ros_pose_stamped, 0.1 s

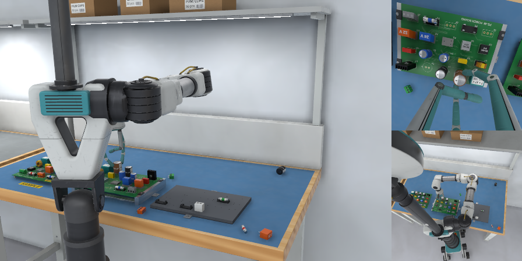R 437 4 84, -1 -4 -100, 64 77 -3, 55, tips 0 53 154, 22 11 202, -21 10 202. Base. Camera -1045 -452 599, 97 9 -25, 8 -100 -2
pose: {position: {x: 0.4375, y: 0.0043, z: 0.0840}, orientation: {x: 0.337, y: 0.941, z: -0.019, w: 0.001}}
gripper: {position: 0.0548}
thumb: {thumb_x: 0.0000, thumb_y: 0.0533, thumb_z: 0.1540}
index: {index_x: 0.0222, index_y: 0.0105, index_z: 0.2019}
middle: {middle_x: -0.0213, middle_y: 0.0098, middle_z: 0.2018}
base: {forward: 0.0000, left: 0.0000, turn_left: 0.000}

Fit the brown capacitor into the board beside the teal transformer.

pose: {position: {x: 0.4385, y: 0.0033, z: 0.0810}, orientation: {x: 0.338, y: 0.941, z: -0.018, w: 0.001}}
gripper: {position: 0.0397}
thumb: {thumb_x: 0.0000, thumb_y: 0.0533, thumb_z: 0.1539}
index: {index_x: 0.0133, index_y: 0.0086, index_z: 0.1998}
middle: {middle_x: -0.0122, middle_y: 0.0080, middle_z: 0.1998}
